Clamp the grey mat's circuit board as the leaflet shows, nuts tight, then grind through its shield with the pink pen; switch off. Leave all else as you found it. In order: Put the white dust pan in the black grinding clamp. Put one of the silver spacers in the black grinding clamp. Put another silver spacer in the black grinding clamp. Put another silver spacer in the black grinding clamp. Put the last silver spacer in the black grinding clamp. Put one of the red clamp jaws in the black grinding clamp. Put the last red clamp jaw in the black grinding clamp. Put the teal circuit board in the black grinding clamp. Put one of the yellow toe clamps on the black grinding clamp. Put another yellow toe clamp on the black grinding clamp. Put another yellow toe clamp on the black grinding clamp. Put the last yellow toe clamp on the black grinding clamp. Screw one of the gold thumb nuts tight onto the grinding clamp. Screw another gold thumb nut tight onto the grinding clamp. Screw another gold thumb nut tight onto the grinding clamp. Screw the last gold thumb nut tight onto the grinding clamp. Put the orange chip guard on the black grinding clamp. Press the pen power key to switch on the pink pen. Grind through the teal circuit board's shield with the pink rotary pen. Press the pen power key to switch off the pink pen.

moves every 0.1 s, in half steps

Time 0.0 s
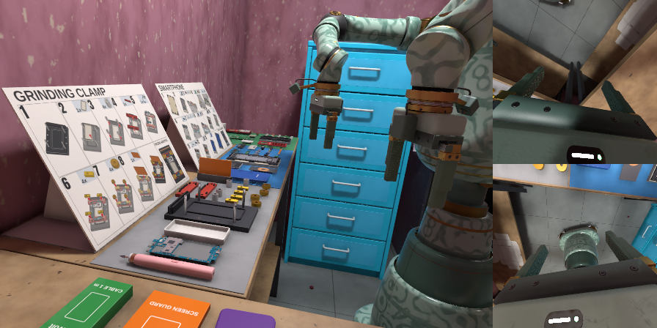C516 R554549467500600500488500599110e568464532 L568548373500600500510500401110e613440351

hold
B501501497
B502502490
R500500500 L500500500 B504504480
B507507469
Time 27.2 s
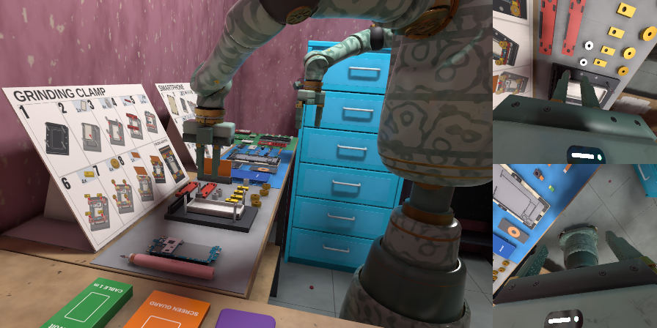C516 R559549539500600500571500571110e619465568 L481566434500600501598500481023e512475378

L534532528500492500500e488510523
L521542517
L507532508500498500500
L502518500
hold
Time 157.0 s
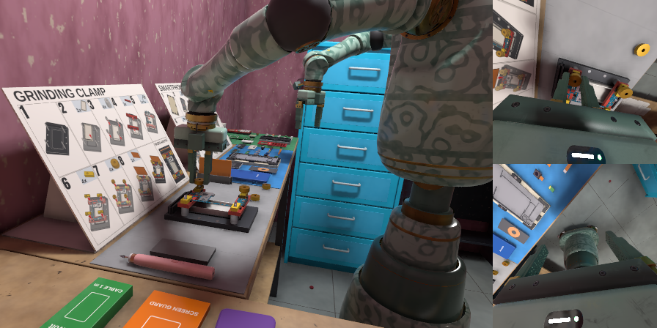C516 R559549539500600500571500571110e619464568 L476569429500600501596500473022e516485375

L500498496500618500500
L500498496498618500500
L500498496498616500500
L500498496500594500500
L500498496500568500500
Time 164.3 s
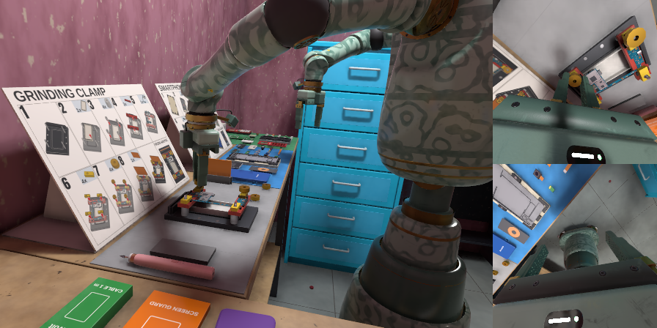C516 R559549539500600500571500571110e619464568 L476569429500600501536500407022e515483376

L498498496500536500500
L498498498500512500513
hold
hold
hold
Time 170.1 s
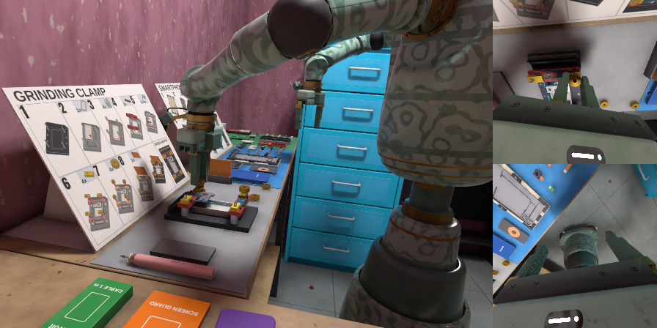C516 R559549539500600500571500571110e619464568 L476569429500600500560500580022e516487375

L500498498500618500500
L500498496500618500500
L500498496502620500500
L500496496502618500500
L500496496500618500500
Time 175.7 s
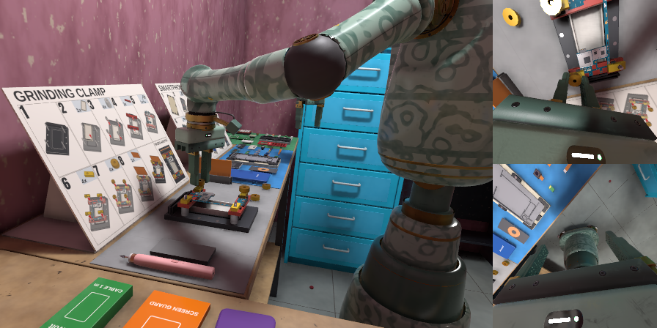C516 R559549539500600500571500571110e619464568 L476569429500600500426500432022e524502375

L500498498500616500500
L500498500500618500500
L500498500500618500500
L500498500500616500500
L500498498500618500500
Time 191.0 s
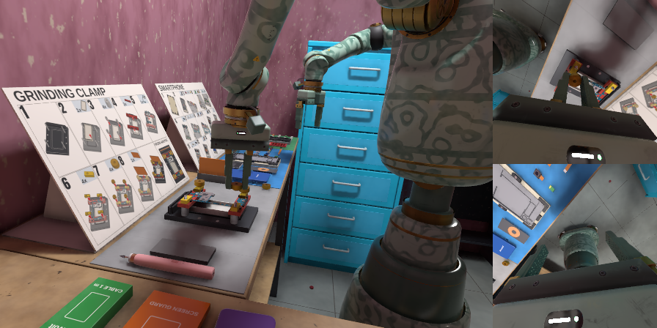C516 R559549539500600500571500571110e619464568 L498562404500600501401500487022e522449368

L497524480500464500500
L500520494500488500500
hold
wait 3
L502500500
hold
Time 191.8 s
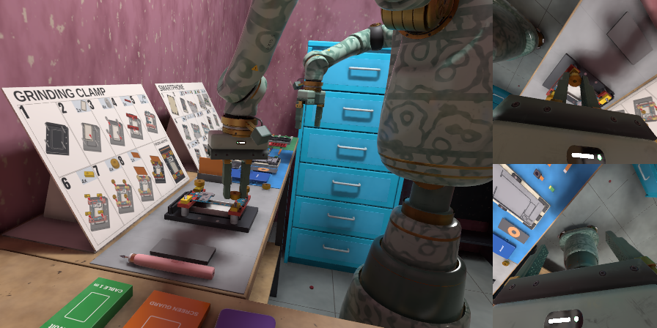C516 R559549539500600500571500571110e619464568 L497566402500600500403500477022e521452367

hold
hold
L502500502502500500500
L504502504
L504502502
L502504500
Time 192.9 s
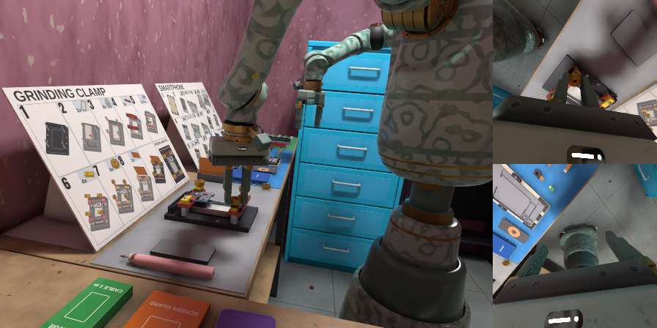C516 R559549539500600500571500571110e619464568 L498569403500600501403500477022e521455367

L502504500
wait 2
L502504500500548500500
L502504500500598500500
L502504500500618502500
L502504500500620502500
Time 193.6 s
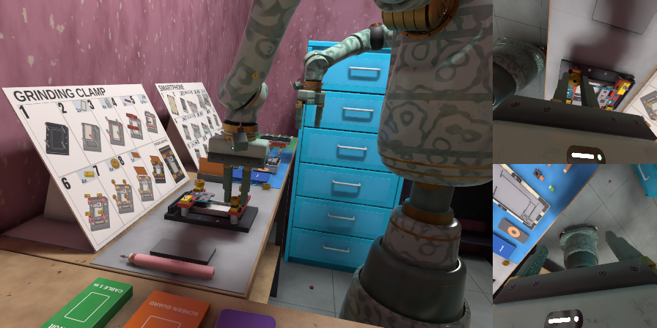C516 R559549539500600500571500571110e619464568 L498569403500600501406499533022e520454368

L502504500500620502500
L502504500500620502500
L502502500500620502500
L502502500500620502500
L502502500500620502500
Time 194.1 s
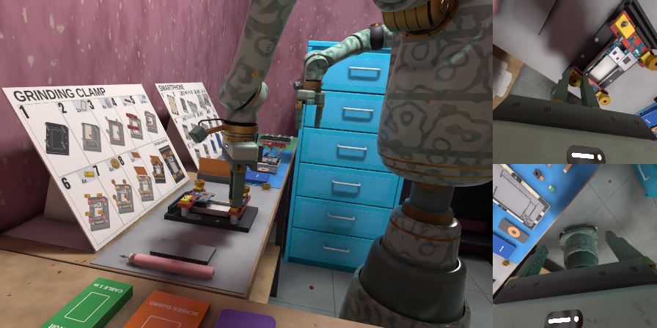C516 R559549539500600500571500571110e619464568 L498569403500600501489499599022e519452370

L502502500500620502500
L500502500500622502500
L500502500500622502500e489490517
L500502500500620502500
L500502500500620502500
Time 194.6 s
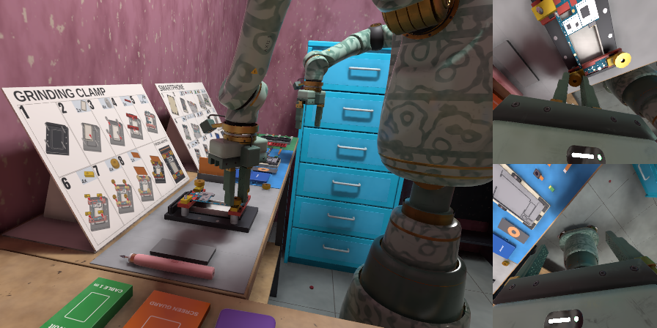C516 R559549539500600500571500571110e619464568 L498569403500600502584499554022e517450373

L500502500498620502500
L500500500498620502500
L500500500500622502500
L500500500500620502500
L500500500500618502500
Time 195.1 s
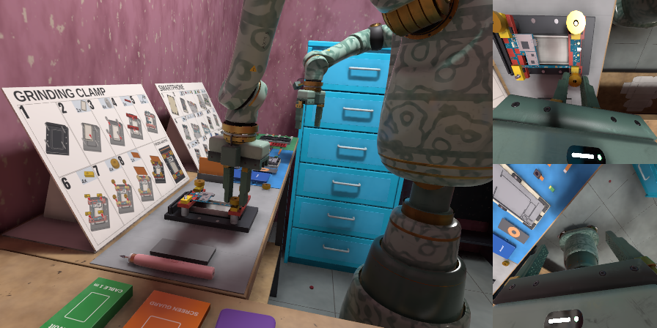C516 R559549539500600500571500571110e619464568 L498569403500600501585500447022e515448377

L500500500500620502500
L500500500500620502500
L500500500500618502500e486488529
L500500500500618502500
L500498500500616502500
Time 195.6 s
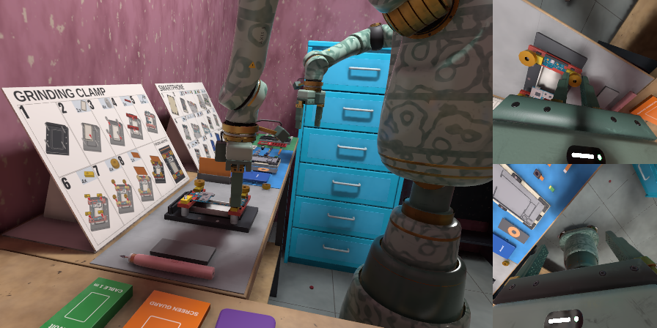C516 R559549539500600500571500571110e619464568 L498569403500600501490501400022e511445384

L500498500500604502500
L500498500500586502500
L500498500500550502500
L500498500500518500513
hold
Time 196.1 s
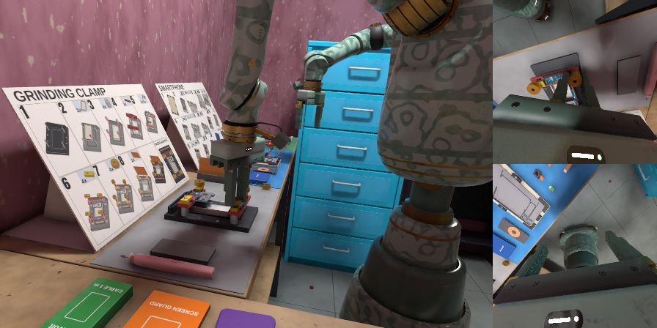C516 R559549539500600500571500571110e619464568 L498569403500600502433501425035e509444389

L498498500
hold
hold
hold
L502500500500450500500
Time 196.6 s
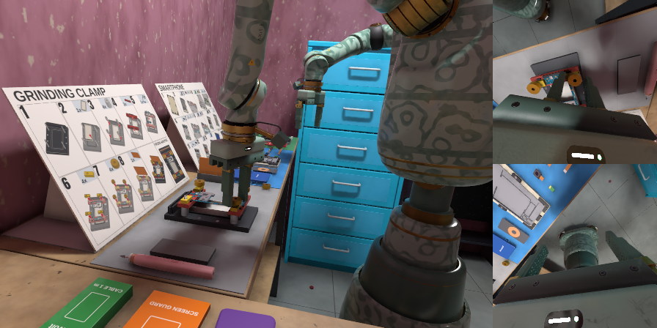C516 R559549539500600500571500571110e619464568 L498569403500600501437501422035e509444389

L502500500500402500500
L500500500500384500500
L500500500500382498500
L502498498500382498500
L502498498500384500500
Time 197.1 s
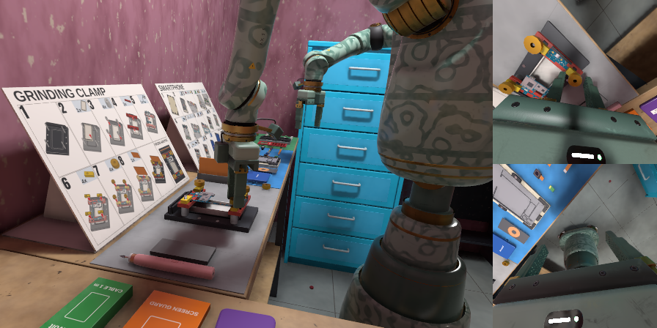C516 R559549539500600500571500571110e619464568 L498569403500600501539501408035e512446381

L502500500502384500500
L500500500502382500500
L500500500500382498500
L500500500500384498500
L502500500500384500500
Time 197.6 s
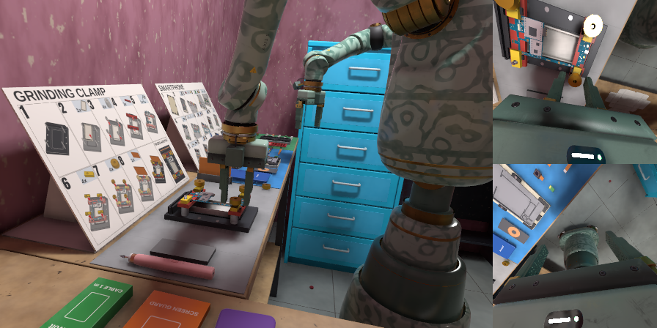C516 R559549539500600500571500571110e619464568 L498569403500600501600500493035e516449375

L502500500500382500500
L500500500500382498500
L500498500500382498500
L502498500500384500500
L502500500500384500500
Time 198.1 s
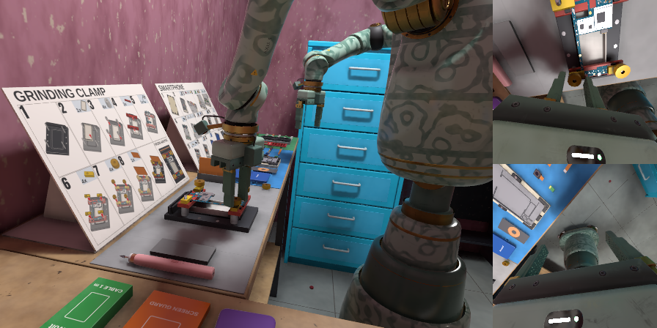C516 R559549539500600500571500571110e619464568 L498569403500600501560499580035e518452371

L500500500500384500500
L500500498500382498500
L500498500500384498500
L502498500500384500500
L502500500500382500500
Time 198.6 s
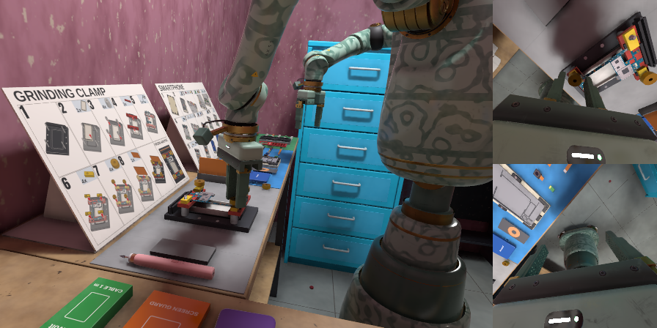C516 R559549539500600500571500571110e619464568 L498569403500600501447499585035e520453369

L500500500500382500500
L500500500500382498500
L500498500500388498500
L502500500500408500500
L502500500500432500500
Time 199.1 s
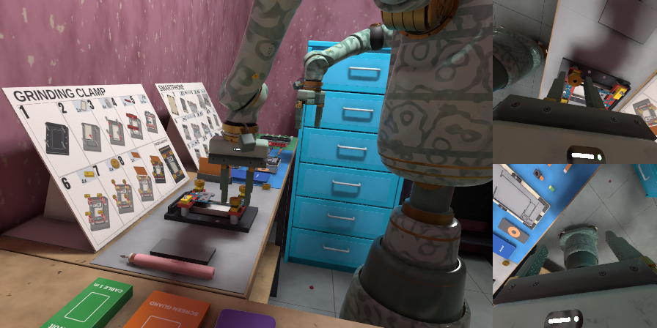C516 R559549539500600500571500571110e619464568 L498569403500600501400500504035e521455367

L500500500502464500500
L500498500500488500481
hold
hold
hold
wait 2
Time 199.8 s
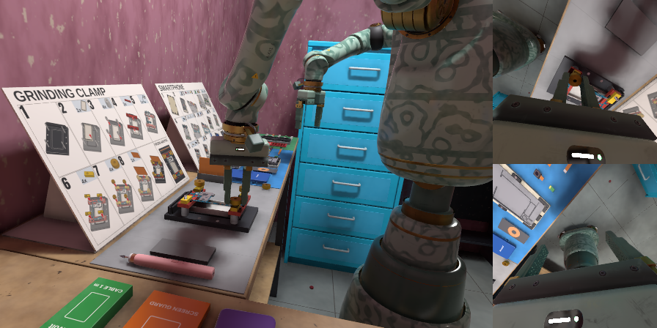C516 R559549539500600500571500571110e619464568 L498569403500600501400500493023e521455367

L502500500500550500490
L502500500500598500500
L502500500500614500500
L500500500500618502500
L500500500500618502500
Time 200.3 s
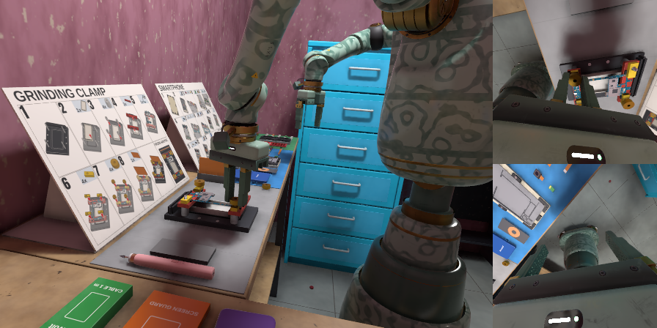C516 R559549539500600500571500571110e619464568 L498569403500600501425499567022e520454368

L500500500500618502500e493490511
L500500500500618502500
L500500500500616502500
L500498500500618502500
L500498500502618502500
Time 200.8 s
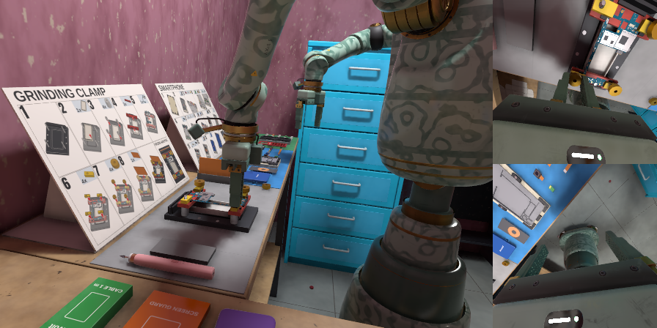C516 R559549539500600500571500571110e619464568 L498569402501600501525499597022e518452371

L500498500502618502500
L500498502500618502500
L500498502500618502500
L500498502502616502500
L500498502502616502500e489488519
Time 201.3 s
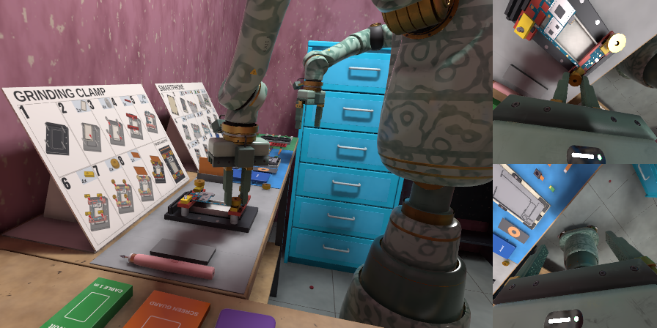C516 R559549539500600500571500571110e619464568 L498569402500600501598499521022e517450373

L500498502500618502500
L500498502500616502500
L500498502500618502500
L500498502500618502500
L500498502500616502500
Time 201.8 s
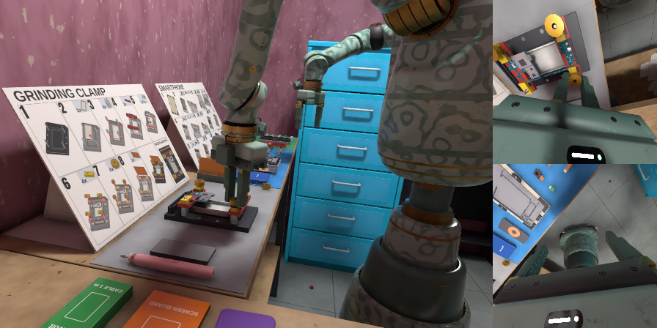C516 R559549539500600500571500571110e619464568 L498569402500600501563500422022e514448379

L502498502502616502500e488486527
L502498502500616502500
L502498502500618502500
L502498500500612500500
L502496500500594500500
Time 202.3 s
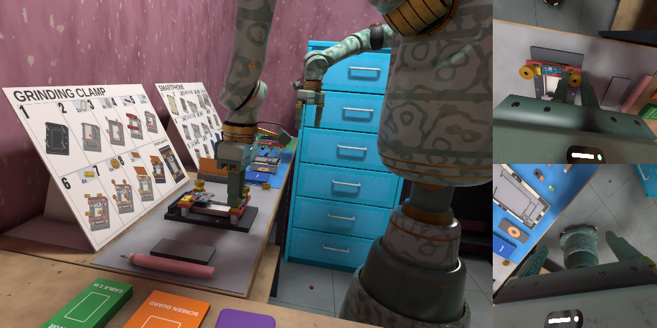C516 R559549539500600500571500571110e619464568 L498569403500600501461501408022e510445387

L500496500500566500500
L500496500500536502500
L500496500500512502513
hold
hold
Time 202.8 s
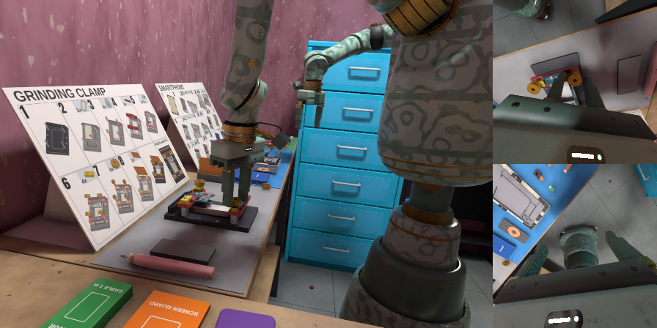C516 R559549539500600500571500571110e619464568 L498569403500600502434501425035e509444389

hold
hold
hold
L502500500500452498500
L502500500500402498500
L502500498500384498500
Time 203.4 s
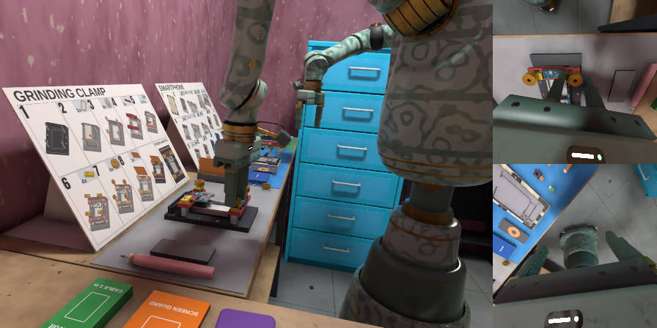C516 R559549539500600500571500571110e619464568 L498569403500600501454501411035e511444386

L502500498500384500500
L500500500500382500500
L500500500502382500500
L502500500502384498500
L502498500500384498500
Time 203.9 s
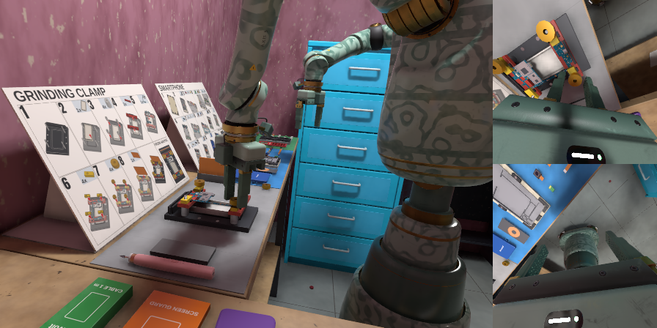C516 R559549539500600500571500571110e619464568 L498569403500600502566501425035e514448378

L500498500500382498500
L500500500500384500500
L500500500500384500500
L502500500500382500500
L502500500500382500500
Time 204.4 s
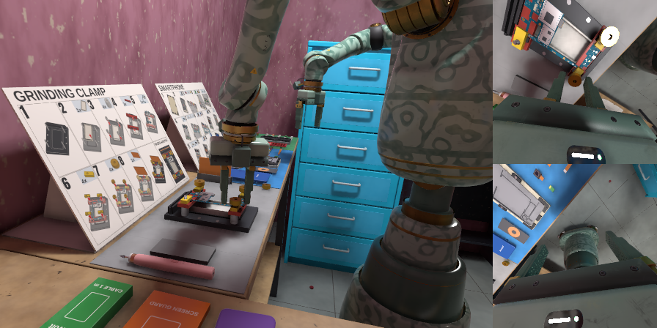C516 R559549539500600500571500571110e619464568 L498569403500600501597500525035e517450373

L500498500500382498500
L500498500502384498500
L500500500500382500500
L502500500500382500500
L502500500500382500500
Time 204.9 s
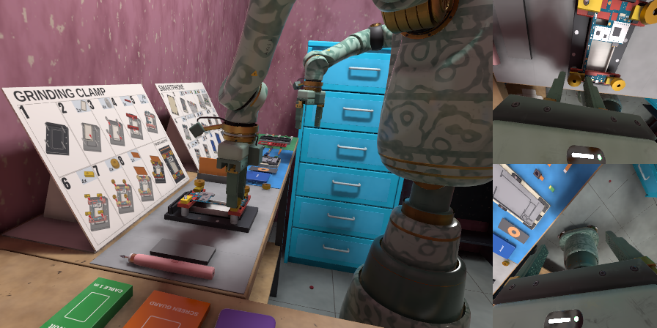C516 R559549539500600500571500571110e619464568 L498569403500600501521499598035e519452370

L500498500500384498500
L500498500500384498500
L502500498500384498500
L502500500500382500500
L500500500500382500500
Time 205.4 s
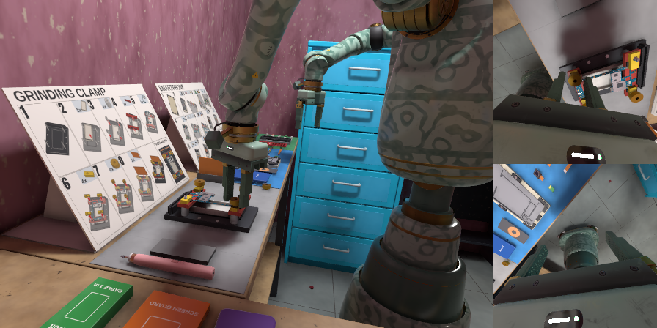C516 R559549539500600500571500571110e619464568 L498569403500600501422499563035e520454368

L500500500500388498500
L500498500500408498500
L502498500500434500500
L502500500500464500500
L500500500500488500481
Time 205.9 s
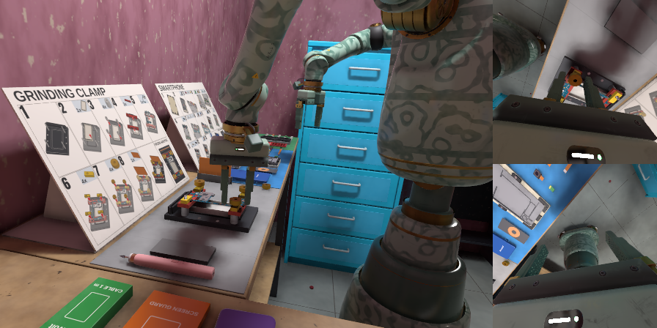C516 R559549539500600500571500571110e619464568 L498569403500600501400500494035e521455367

hold
hold
hold
hold
hold
L502498500500550500490
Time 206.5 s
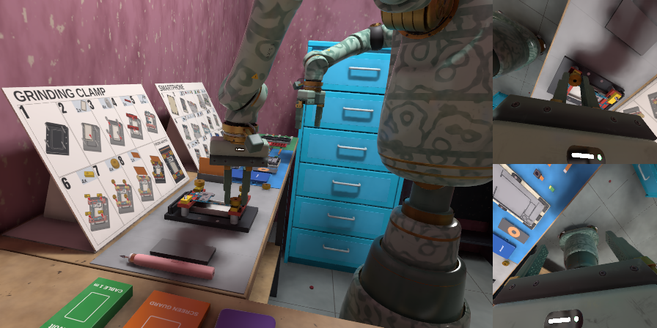C516 R559549539500600500571500571110e619464568 L498569403500600501400500498023e521455367

L502498500500598502500
L502498500500616502500
L500498500500616502500
L500498500500616502500
L500498500500618502500e493490511
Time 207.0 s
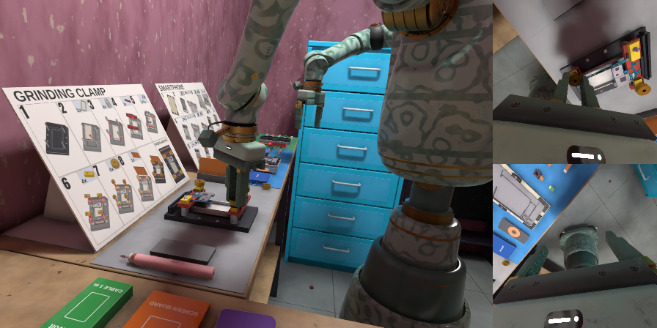C516 R559549539500600500571500571110e619464568 L498569403501600501451499587022e520454368

L500498500500618502500
L500498500500618504500
L500498500502618502500
L500498500502618502500
L500498500500616502500
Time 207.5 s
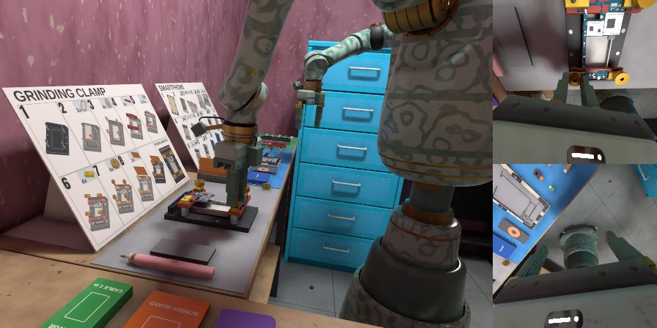C516 R559549539500600500571500571110e619464568 L498569402500600501556499583022e518452371

L500498500500616502500
L500498502500616502500
L500498502500618502500
L500498502500618502500e489486519
L500498502500618502500
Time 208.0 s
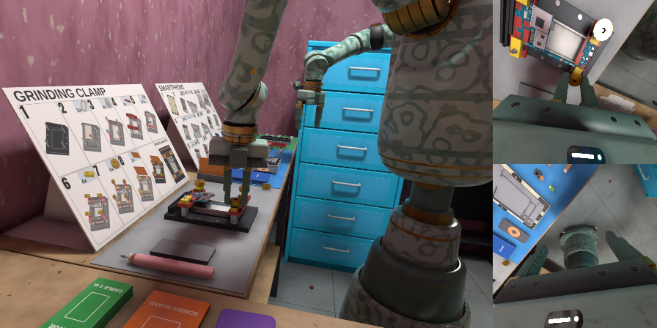C516 R559549539500600500571500571110e619464568 L498569402500600501599500488022e516450374

L500498502500618502500
L500498502500616502500
L500496502500616502500
L500496502500618502500
L500496502500618502500e488484527
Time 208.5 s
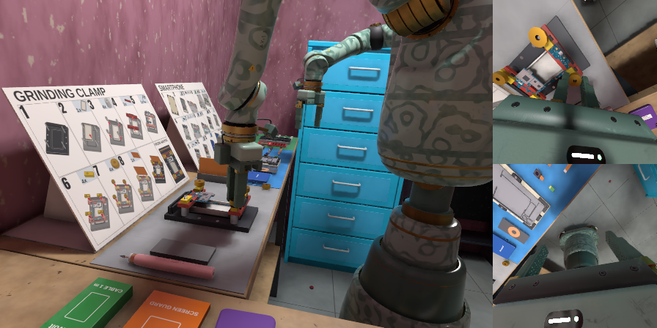C516 R559549539500600500571500571110e619464568 L498569402500600501535501406022e513447380

L500496502500618502500
L500496500500616502500
L500496500500612502500
L500496500500592502500
L500496500500568500500
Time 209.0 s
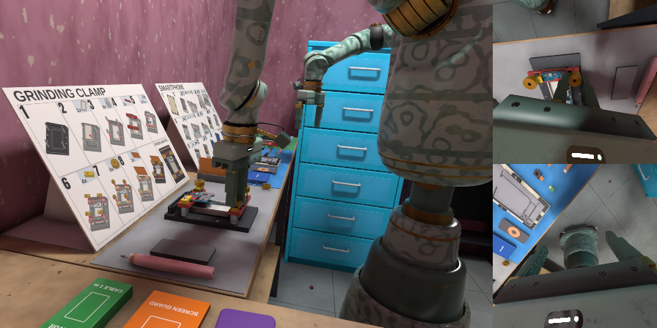C516 R559549539500600500571500571110e619464568 L498569403500600501442501419022e510444387

L500496500500536500500
L500496500500512500513
hold
hold
hold
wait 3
